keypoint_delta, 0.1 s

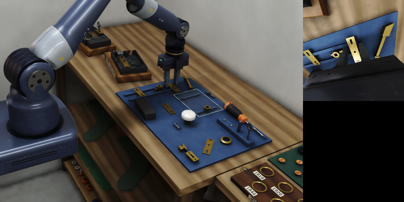R 125 725 1300, 0 100 0, 86 0 51, 32. Base. Camera 755, 4 53 85, 100 -7 0

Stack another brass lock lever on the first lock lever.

R500502500 B500500500
